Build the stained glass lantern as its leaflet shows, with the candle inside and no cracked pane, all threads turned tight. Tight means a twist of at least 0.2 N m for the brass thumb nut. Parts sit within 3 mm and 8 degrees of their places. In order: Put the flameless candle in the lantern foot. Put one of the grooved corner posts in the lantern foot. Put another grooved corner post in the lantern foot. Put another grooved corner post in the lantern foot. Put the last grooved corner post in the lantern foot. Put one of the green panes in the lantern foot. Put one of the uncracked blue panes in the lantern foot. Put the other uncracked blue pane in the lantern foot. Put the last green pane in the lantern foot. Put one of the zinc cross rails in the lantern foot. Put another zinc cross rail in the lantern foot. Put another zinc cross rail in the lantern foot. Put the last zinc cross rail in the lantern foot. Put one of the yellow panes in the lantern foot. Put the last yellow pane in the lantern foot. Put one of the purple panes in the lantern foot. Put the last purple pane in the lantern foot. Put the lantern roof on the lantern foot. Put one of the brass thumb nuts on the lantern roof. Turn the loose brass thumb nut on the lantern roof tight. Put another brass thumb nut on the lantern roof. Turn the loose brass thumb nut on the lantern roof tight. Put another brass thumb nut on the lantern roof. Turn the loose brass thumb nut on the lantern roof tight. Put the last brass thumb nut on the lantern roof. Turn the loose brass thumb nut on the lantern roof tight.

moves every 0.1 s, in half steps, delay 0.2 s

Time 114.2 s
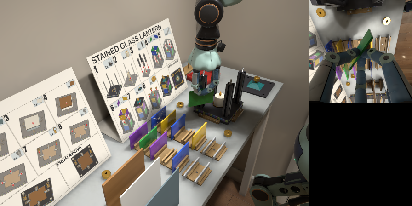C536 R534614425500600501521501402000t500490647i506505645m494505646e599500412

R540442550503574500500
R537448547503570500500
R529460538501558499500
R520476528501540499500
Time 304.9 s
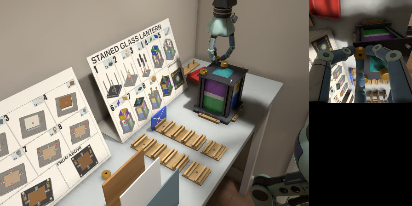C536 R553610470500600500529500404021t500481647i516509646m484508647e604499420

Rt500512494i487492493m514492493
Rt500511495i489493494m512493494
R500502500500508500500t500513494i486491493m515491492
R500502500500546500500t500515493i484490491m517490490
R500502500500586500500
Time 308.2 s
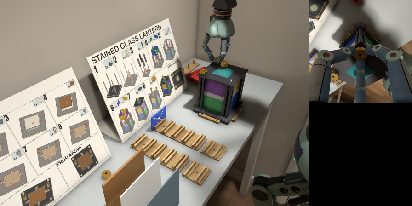C536 R553611470500600500590500457021t500481646i516509646m484509647e604500420

R500500500500388500500
R500500500500384500500m497502500
R500500500500384500500t500499500i501501500
R500500500500386500500t500499500
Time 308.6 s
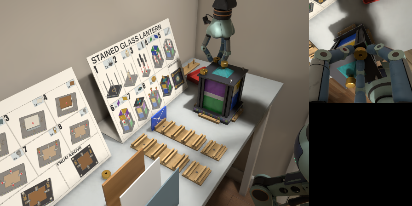C536 R553611471500600500600500503029t500477646i520511646m481511647e604500420

R500500500500384500500
R500500500500384500500
R500500500500386500500
R500500500499386499500
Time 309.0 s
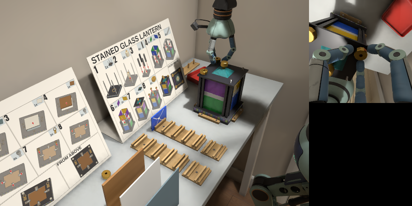C536 R553611470500600500562500579032t500476646i521512646m479512647e604500420

R500500500499384499500
R499500501500384500500
R500500500500386500500
R500500500500386500500
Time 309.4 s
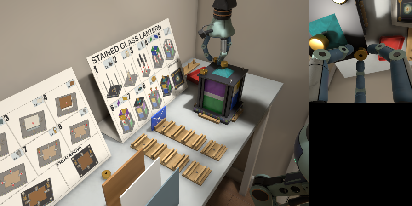C536 R553611470500600500479500598033t500476646i521512646m479512647e604500420

R500500500500386500500
R500500500500386500500
R500500500500384500500
R500500500500384500500
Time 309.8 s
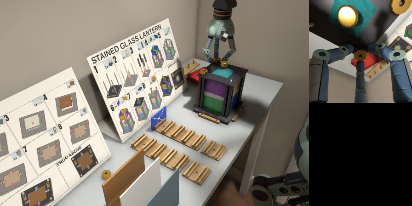C536 R553611471500600500412500547033t500476646i521512646m479512647e604500420

R500500500501384499500
R500500500501386499500
R500500500499384499500
R500500500499384499500
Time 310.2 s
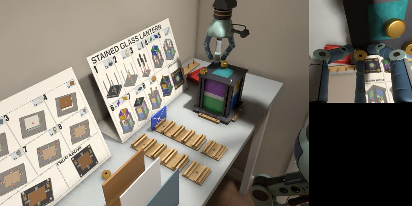C536 R553611471500600500407500463033t500476646i521512646m479512647e604500420

R500500500500384500500
R500500500500384500500
R500500500500384500500
R500500500500392500500t500505500i496498500m505497500
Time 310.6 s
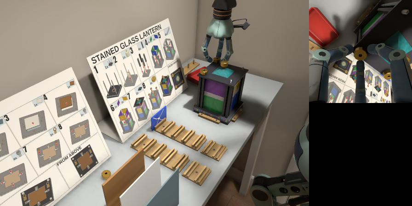C536 R553611471500600500469500405033t500476646i521512646m479512647e604500420

R500500500500420500500
R500500500500454500500i496498500m505497500
R500500500500480500500t500505500i496498500m505497500
Rt500499500i498499500m501500499
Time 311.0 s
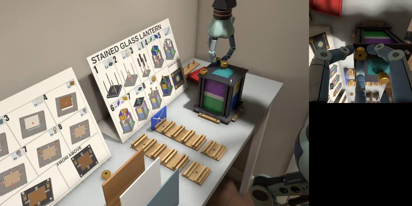C536 R553611471500600500544500410027t500479646i519511647m482510647e604500420

Rt500505498i494496497m508496496
Rt500510495i487492493m514492492
R500500500500508500500t500515493i483489490m519490489
R500500500500548500500m518490490
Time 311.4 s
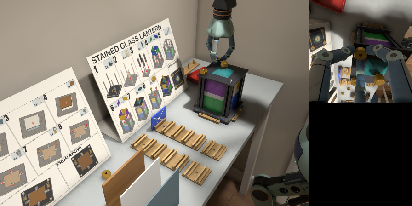C536 R553611471500600500551500414023t500480647i517510647m483509647e604500420

R501498501501592501500
R501498501501610501500t500513494i483491491
R501498501500614500500
R501498501500614500500
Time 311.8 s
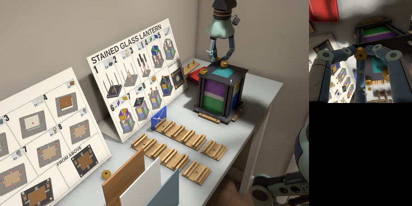C536 R553611471500600500507500400021t500482646i516509646m485509646e604500420

R501498501500616500500
R501498499500616500500
R501498499500616500500
R501498499500614500500
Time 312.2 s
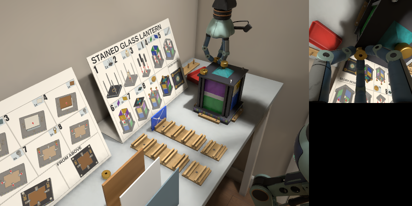C536 R553611471500600500428500430021t500482646i516509646m485509646e604500420

R500498500500616500500
R500498500500614500500
R501498499501616501500
R501498499501616501500
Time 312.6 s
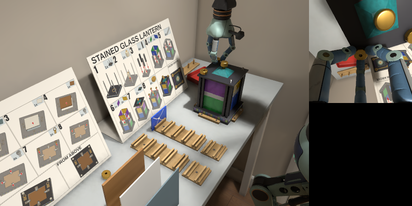C536 R553611471500600500400500510021t500482646i516509646m485509646e604500421

R500498500500614500500
R500498500499616501500
R500498500501614501500
R500498500500614500500m516489491
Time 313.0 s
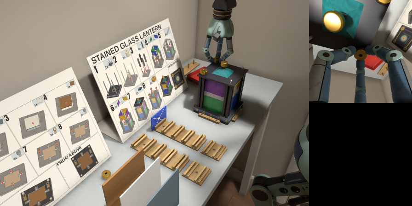C536 R553611471500600500444500583021t500482646i516509646m485509646e604500420

R500498500500616500500
R500498500500616500500
R500498500501616501500
R500498500501614501500
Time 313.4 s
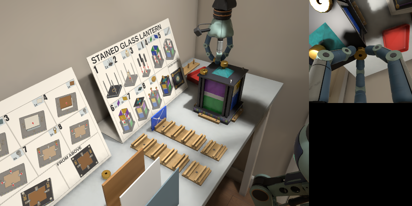C536 R553611471500600500527500596021t500482646i516509646m484509646e604500421

R500498500500612500500
R500498500500614500500
R500498500500614500500
R500498500500616500500
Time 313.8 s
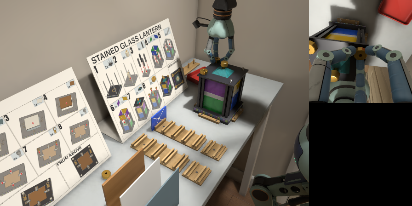C536 R553611471500600500591500541021t500482646i516509646m484508646e604500420

R500498500500610500500t500510495i487493493m513492493
R500498500500580500500t500503499i496498498m505497498
R500498500500538500500t500499500i501500500m499500500
R500498500500472500500t500497500i503502500m497502500
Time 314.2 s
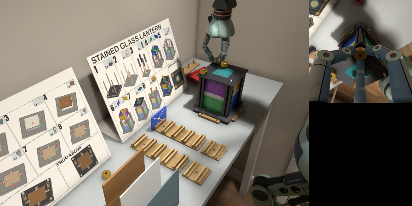C536 R553611471500600500592500461021t500481646i516509646m484509647e604500421

R500500500500414500500t500496500i503502500m496502500
R500500500500390500500
R500500500500386500500i502501500m497502500
R500500500500386500500
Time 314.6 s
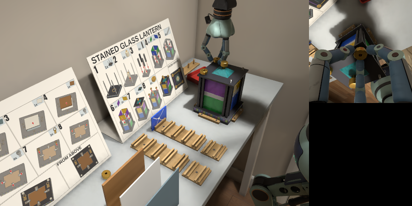C536 R553611471500600500600500493028t500478646i519511646m481510647e604500421

R500500500500386500500t500499500
R501500501500386500500i501500500m500501500
R501500501500386500500
R500500500500386500500
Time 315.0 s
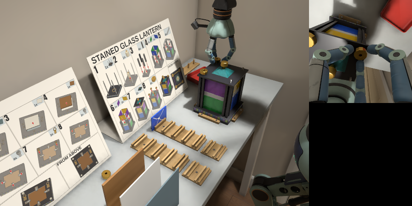C536 R553611471500600500570500572032t500476647i520512646m478512647e604500420

R500500500500384500500
R500500500500384500500
R500500500500384500500
R500500500500386500500
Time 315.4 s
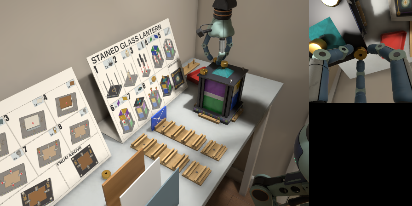C536 R553611471500600500490500600033t500476647i521512646m479512647e604500420

R500500500499388499500
R500500500499386499500
R500500500500384500500
R500500500500384500500
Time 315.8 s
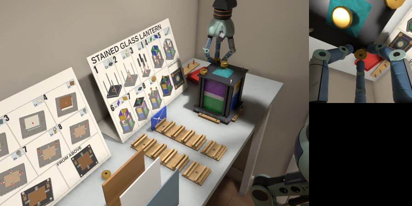C536 R553611471500600500418500557033t500476647i521512646m479512647e604500420

R500500500500386500500
R500500500500386500500
R500500500500386500500
R500500500501384499500
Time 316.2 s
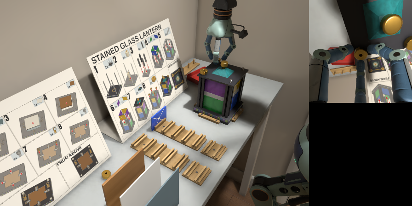C536 R553611471500600500404500473033t500476647i521512646m479512647e604500420

R500500500501386499500
R499500499500384500500
R500500500500386500500
R500500500500386500500
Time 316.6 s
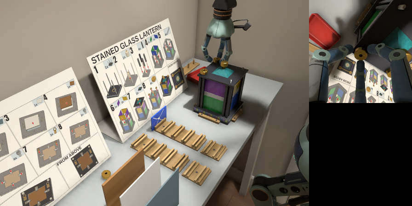C536 R553611471500600500459500409033t500476647i521512646m479512647e604500420

R500500500500392500500t500505500i496498500m505497500
R500500500500420500500
R500500500500454500500t500505500i496498500m505497500
R500500500500480500500t500505500i496498500m505497500
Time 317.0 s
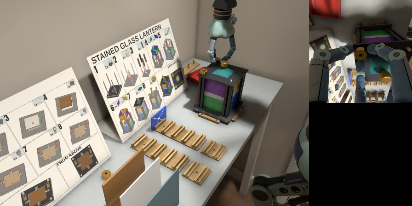C536 R553611471500600500538500408029t500478647i520511646m481511647e604500420

R500500500500494500500t500500499i496498500m501500499
Rt500505498i494496497m508496496
Rt500510495i488493493m514492492
R500500500500508500500i488493493
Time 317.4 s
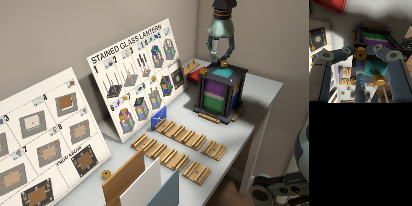C536 R553611471500600500551500414024t500480647i517510647m482510647e604500420

R500500500500548500500
R500500500500592500500
R500500500500612500500t500510496i488493494m514492493
R500500500500614500500t500511495i486492493m515491492
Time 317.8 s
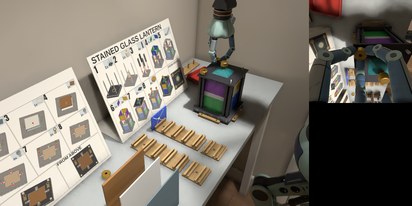C536 R553611471500600500528500404021t500481646i516509646m484509646e604500420

R500500500500616500500t500513494i484491491m517490490
R500500500500614500500m517489490
R500500500500614500500i483491491
R500500500500614500500
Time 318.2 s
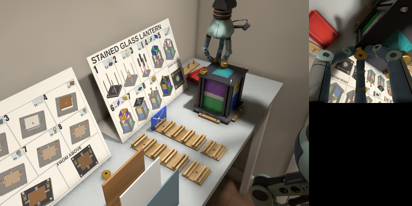C536 R553611471500600500445500417021t500482646i516509646m484509646e604500420

R500500500500616500500
R500500500500614500500
R501500501500616500500
R501500501500614500500
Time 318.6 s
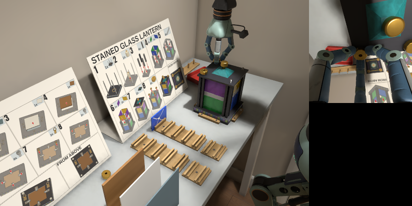C536 R553611471500600500401500489021t500482646i516509646m484509646e604500421

R500500500501616501500
R500500500501616501500
R500498500500616500500
R500500500500616500500
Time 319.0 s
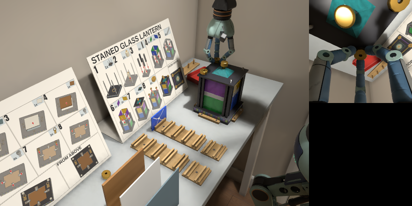C536 R553611471500600500427500569021t500482646i516509646m484509646e604500420

R500500500500616500500
R500498500501614501500
R500500500501614501500
R500500500500616500500
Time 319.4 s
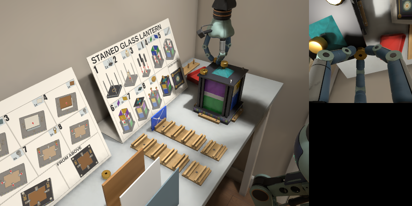C536 R553611471500600500506500600021t500482646i516509646m484509646e604500421

R500500500500616500500
R500500500500614500500
R500498500501614501500
R500500500501614501500
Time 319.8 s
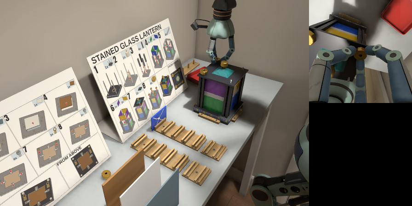C536 R553611471500600500581500559021t500482646i516509646m484509646e604500421

R500500500500614500500
R500500500500610500500t500510495i487493493m513492493
R500500500500580500500t500504499i496498498m504497498
R500498500500538500500t500499500i501500500m499500500
